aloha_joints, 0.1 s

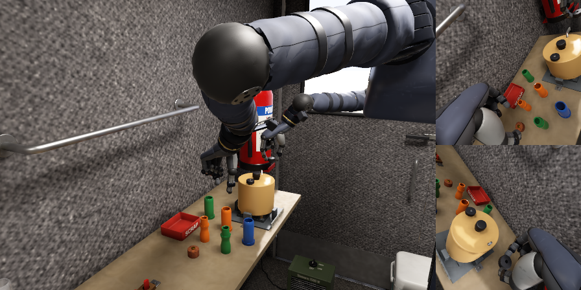R joints 29 47 -56 117 32 -59 30, 459 -136 948, 0 0 -100, 85 53 0, 11, tips 15 29 124, 16 65 125, 6 45 62, -10 43 56, -22 42 51. L joints 70 69 -105 127 27 -44 62, 423 223 978, 0 0 -100, -92 39 0, 29, tips 15 -17 124, 15 -77 125, 6 -44 74, -10 -40 66, -21 -39 60. Torso joints 847. Base. Camera -20 852 1305, 57 -78 -27, -81 -58 -2
[1.221, 1.209, -1.840, 2.225, 0.474, -0.776, 1.077, 0.30, 0.015, -0.017, 0.124, 0.015, -0.077, 0.125, 0.006, -0.044, 0.074, -0.010, -0.040, 0.066, -0.021, -0.039, 0.060, 0.505, 0.819, -0.982, 2.039, 0.555, -1.028, 0.516, 0.11, 0.015, 0.029, 0.124, 0.016, 0.065, 0.125, 0.006, 0.045, 0.062, -0.010, 0.043, 0.056, -0.022, 0.042, 0.051, 0.847, 0.000, 0.000, 0.000]

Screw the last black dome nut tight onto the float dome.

[1.221, 1.209, -1.840, 2.225, 0.474, -0.776, 1.077, 0.30, 0.015, -0.017, 0.124, 0.015, -0.077, 0.125, 0.007, -0.043, 0.075, -0.010, -0.040, 0.066, -0.021, -0.039, 0.060, 0.574, 0.830, -1.018, 2.006, 0.713, -0.967, 0.331, 0.00, 0.016, 0.042, 0.120, 0.018, 0.052, 0.121, 0.006, 0.045, 0.062, -0.011, 0.043, 0.055, -0.022, 0.042, 0.051, 0.847, 0.000, 0.000, 0.000]
